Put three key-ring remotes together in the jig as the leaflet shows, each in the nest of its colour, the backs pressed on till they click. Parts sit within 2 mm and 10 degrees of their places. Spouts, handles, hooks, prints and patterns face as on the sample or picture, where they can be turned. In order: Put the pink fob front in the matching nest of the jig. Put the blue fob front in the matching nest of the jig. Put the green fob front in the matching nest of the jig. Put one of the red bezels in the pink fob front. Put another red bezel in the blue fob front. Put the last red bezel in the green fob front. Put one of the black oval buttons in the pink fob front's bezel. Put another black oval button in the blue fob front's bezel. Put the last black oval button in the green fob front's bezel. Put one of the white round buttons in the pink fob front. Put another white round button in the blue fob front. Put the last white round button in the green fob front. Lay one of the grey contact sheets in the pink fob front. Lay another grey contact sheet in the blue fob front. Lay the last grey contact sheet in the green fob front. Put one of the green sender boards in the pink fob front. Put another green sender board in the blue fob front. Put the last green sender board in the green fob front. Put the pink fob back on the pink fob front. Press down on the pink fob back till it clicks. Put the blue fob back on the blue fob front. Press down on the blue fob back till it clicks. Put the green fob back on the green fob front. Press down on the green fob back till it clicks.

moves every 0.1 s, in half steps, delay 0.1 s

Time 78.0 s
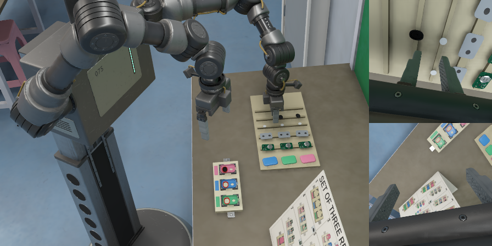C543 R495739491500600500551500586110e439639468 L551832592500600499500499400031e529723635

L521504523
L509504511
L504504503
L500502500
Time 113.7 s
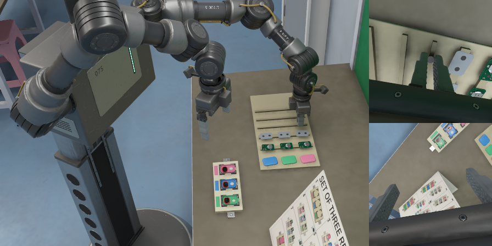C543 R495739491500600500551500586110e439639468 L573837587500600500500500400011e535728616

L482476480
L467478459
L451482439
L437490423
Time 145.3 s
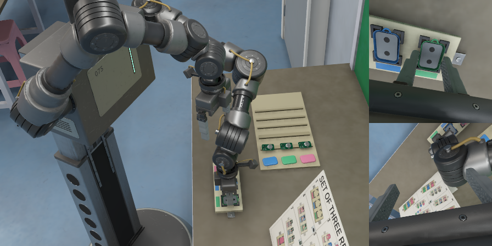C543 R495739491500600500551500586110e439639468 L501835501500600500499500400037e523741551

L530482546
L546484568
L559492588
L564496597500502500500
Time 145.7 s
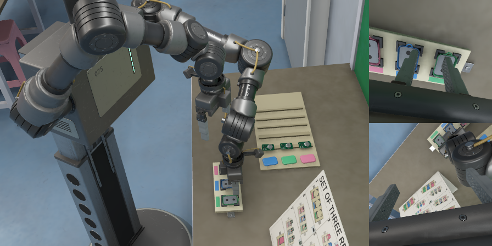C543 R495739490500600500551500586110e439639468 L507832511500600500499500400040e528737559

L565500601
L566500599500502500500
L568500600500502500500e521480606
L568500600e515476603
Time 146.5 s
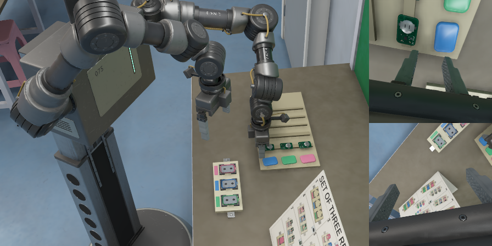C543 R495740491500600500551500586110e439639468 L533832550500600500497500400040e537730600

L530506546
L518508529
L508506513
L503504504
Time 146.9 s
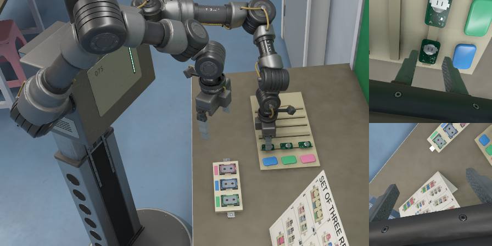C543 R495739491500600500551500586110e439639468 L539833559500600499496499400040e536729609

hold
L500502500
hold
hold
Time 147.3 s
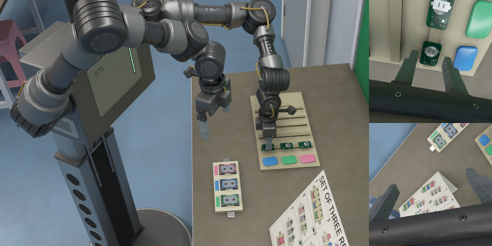C543 R495739491500600500551500586110e439639468 L539834559500600500496500400040e536730610

hold
L498506500
L498512500
L500518502
L500518500
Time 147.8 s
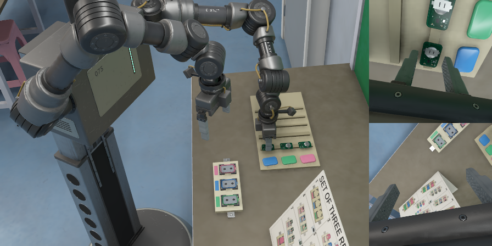C543 R495739491500600500551500586110e439639468 L539835559500600500496500400040e536731609

L500514500
L500508500
L500504500
hold
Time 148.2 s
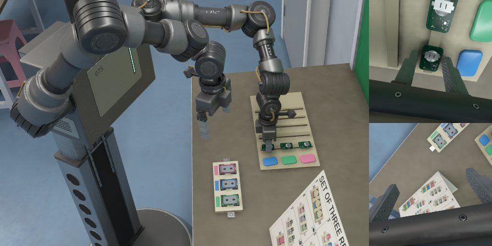C543 R495739491500600500551500586110e439639468 L539838559500600500496500400040e535732609

hold
L500500500500500500489
hold
hold
hold
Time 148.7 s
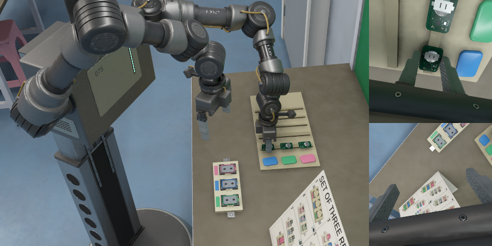C543 R495739491500600500551500586110e439639468 L539838559500600500496500400031e535733609

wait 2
L498492500
L496486499
L489478494
L477474487
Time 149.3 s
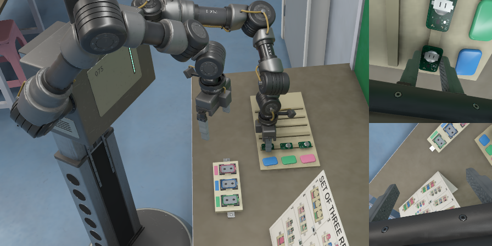C543 R495739491500600500551500586110e439639468 L539837559500600500496500400031e536732609

L454474470500498500500
L431480457
L412488446500498500500e504508440
L405496443
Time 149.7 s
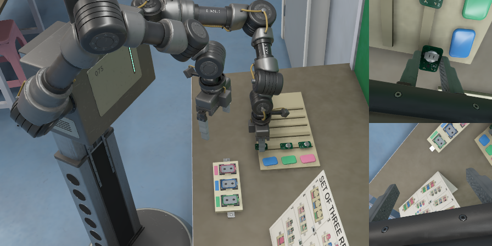C543 R495739491500600500551500586110e439639468 L531832554500600499497499400031e536731606

L401498441500498500500
L403500443500496500500
L416502449
L431506459500498502500
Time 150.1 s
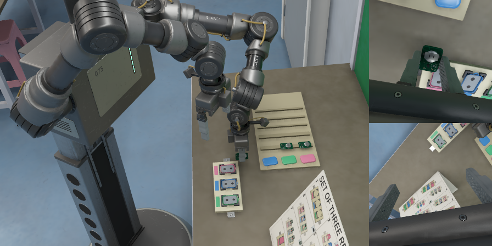C543 R495739491500600500551500586110e439639468 L512832543501600500499500400031e536735592

L453510472
L470514482
L485518492
L494518499
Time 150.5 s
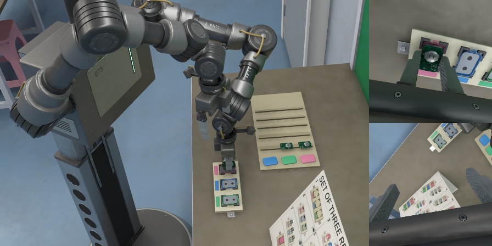C543 R495739491500600500551500586110e439639468 L501833536500600500500500400031e534739582

L500514500
L500508500
L500504500
hold
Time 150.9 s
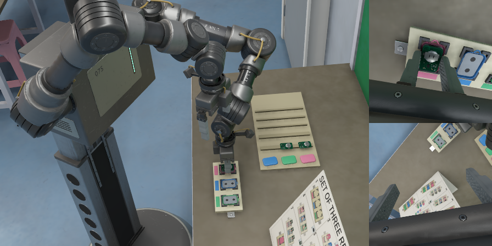C543 R495739491500600500551500586110e439639468 L501836536500600500500500400031e533741581

hold
hold
L500500500500500500506
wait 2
L498500500
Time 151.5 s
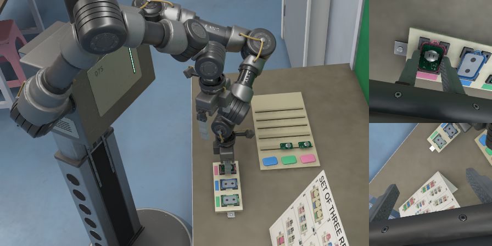C543 R495739491500600500551500586110e439639468 L501836536500600500500500400037e533741581

hold
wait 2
L500494500
L502490500
L510482503
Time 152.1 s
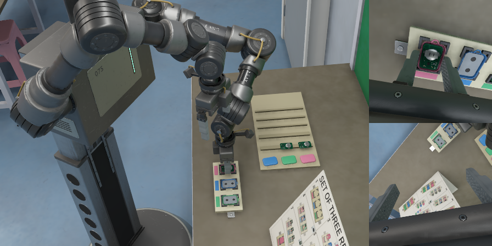C543 R495739491500600500551500586110e439639468 L501836536500600500500500400037e533741581

L523480509500500500503
L544480518e514466530
L565486529e514466546
L582492535
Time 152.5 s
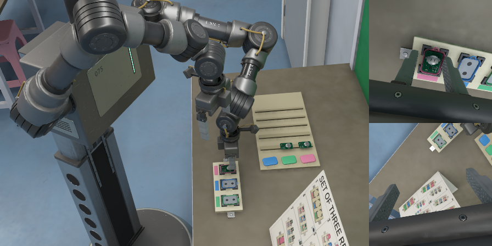C543 R495739491500600500551500586110e439639468 L506832539500600500499499400040e535737584

L592496538
L596498539
L598500539500502498500
L596500539
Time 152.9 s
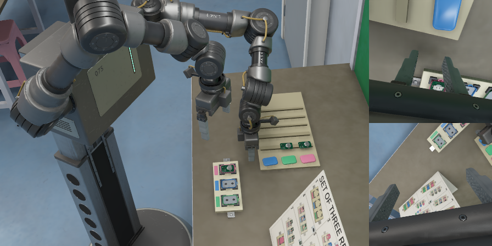C543 R495739491500600500551500586110e439639468 L525832546500600499500499400040e537732596

L596500541
L592500538
L590500538
L576502532500502500500
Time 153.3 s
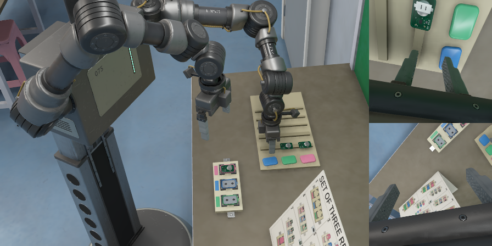C543 R495739491500600500551500586110e439639468 L543832554500600500499500400040e537729604

L563504526
L544506518
L527506512
L511506506
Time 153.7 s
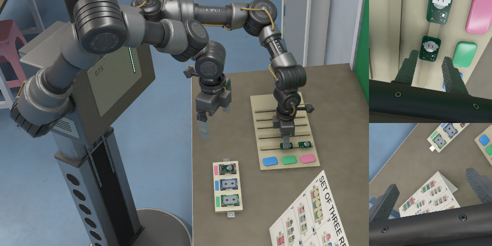C543 R495739491500600500551500586110e439639468 L555833559500600500498500400040e537729606

L504506501
hold
hold
hold
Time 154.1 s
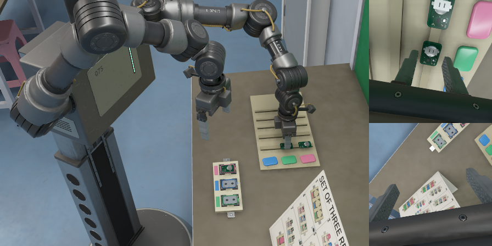C543 R495739491500600500551500586110e439639468 L556834559500600500498500400040e537729605

L500506500
L500512502
L500518502
L500518500
L498514500
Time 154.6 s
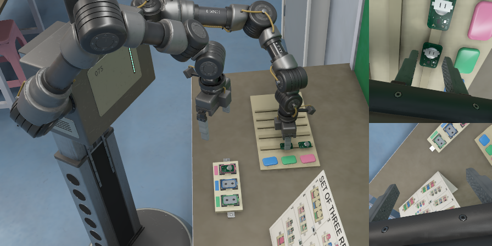C543 R495739491500600500551500586110e439639468 L556836559500600500498500400040e536731605

L498508500
L500504500
hold
hold
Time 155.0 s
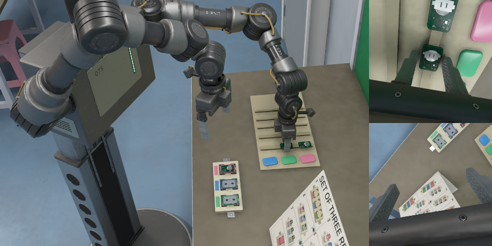C543 R495739491500600500551500586110e439639468 L556838559500600500498500400040e536732604

hold
L500498500500500500489
hold
hold
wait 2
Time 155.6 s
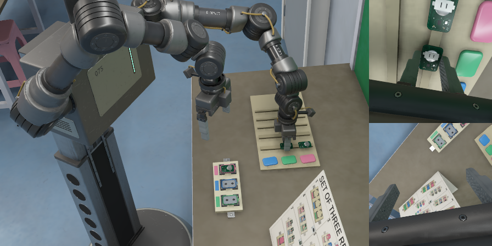C543 R495739491500600500551500586110e439639468 L556838559500600500498500400031e536732604

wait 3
L500494500
L498486500e504486499
L489478493
L476474483
L456476468
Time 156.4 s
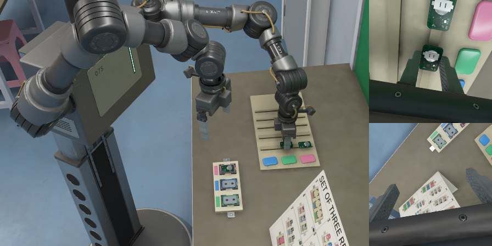C543 R495739491500600500551500586110e439639468 L555836559500600500498500400031e537730604

L435480453
L417490441
L406496431500498500500
L404500429
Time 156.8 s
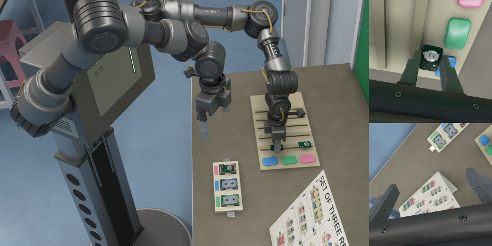C543 R495739491500600500551500586110e439639468 L544832550500600500498500400031e537729601

L402500429e497516431
L402500429e494514421
L404500429
L404500431
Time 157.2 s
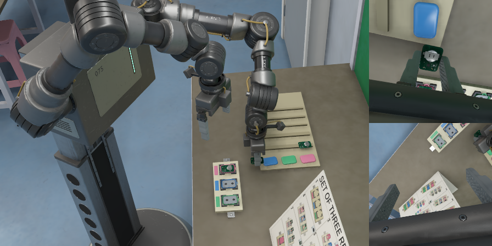C543 R495740491500600500551500586110e439639468 L525832536500600499499499400031e536733588

L410500436502498500500
L421502443
L437504454
L456510468
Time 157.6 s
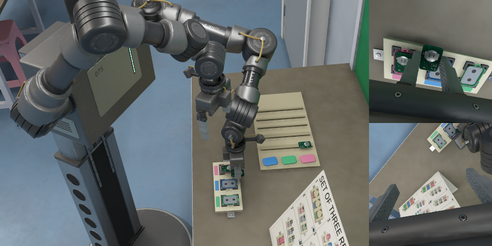C543 R495739491500600500551500586110e439639468 L507832524500600500500500400031e533737572

L470514480
L487518490
L495518495
L500514500
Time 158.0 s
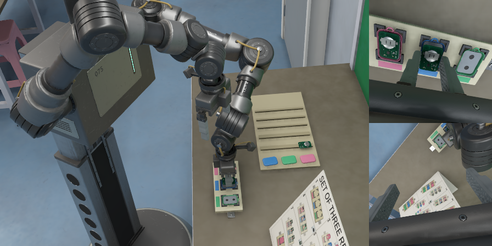C543 R495739491500600500551500586110e439639468 L500834519500600500500500400031e530740565

L500510500
L500504500498500500500
hold
hold
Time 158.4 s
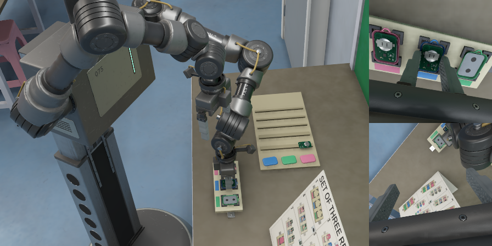C543 R495739491500600500551500586110e439639468 L500837519500600500500500400031e529742565

hold
L500500500500500500506
hold
hold
hold
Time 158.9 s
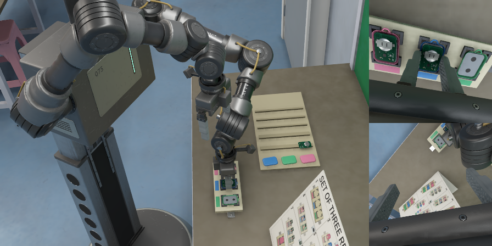C543 R495739491500600500551500586110e439639468 L500837519500600500500500400032e529742565

hold
hold
L500494500
L502488502
L509482505
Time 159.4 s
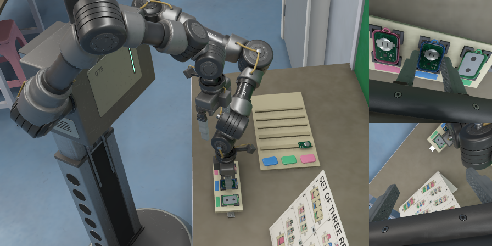C543 R495739491500600500551500586110e439639468 L500836519500600500500500400037e529742566

L521480511500500500503
L541480524
L564484537500498500500
L581492545e524472564
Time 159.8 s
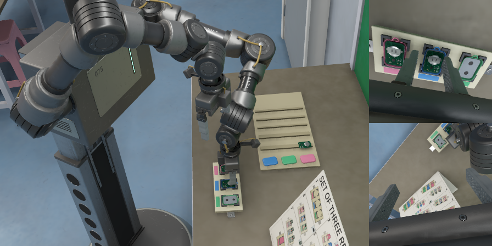C543 R495739490500600500551500586110e439639468 L506832522500600500500500400040e531738569

L588498550
L594500553
L594500553500498500500
L592500552
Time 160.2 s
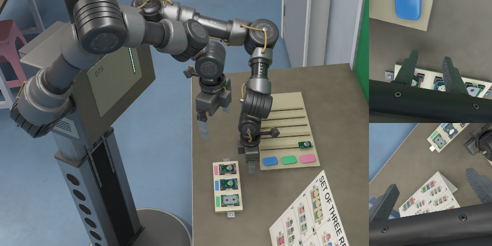C543 R495739491500600500551500586110e439639468 L524832532500600500501500400040e536734582

L594500553
L594498553
L594498553500498500500
L594500553
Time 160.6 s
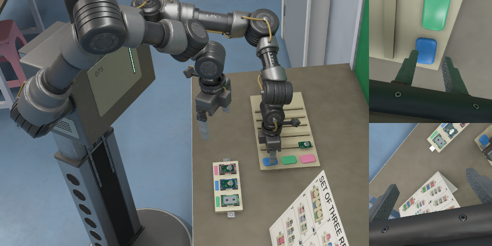C543 R495739491500600500551500586110e439639468 L542832542500600500501500400040e537731593

L592500550e504484517
L590500550
L587500548
L575502542
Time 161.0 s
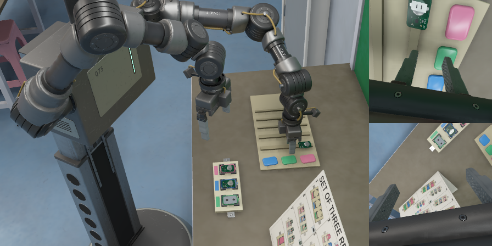C543 R495739491500600500551500586110e439639468 L561832552500600500502500400040e538728597

L560504534500498498500
L541506524
L526508516
L511506506
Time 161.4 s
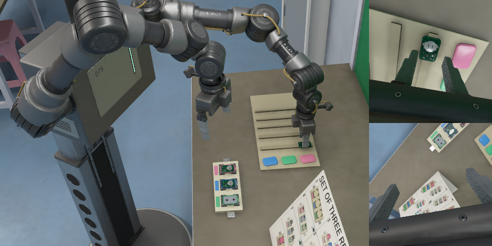C543 R495739491500600500551500586110e439639468 L572833558500600500503500400040e537729597

L504504503
L500502500
hold
hold
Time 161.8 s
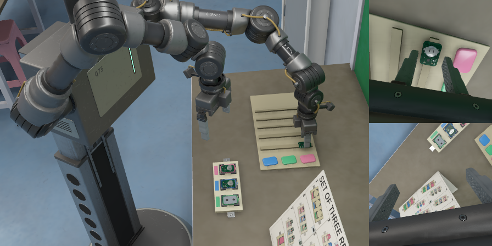C543 R495739491500600500551500586110e439639468 L573834559500600500503500400040e537729596

hold
L500506500
L500514500
L500518500
L500518500
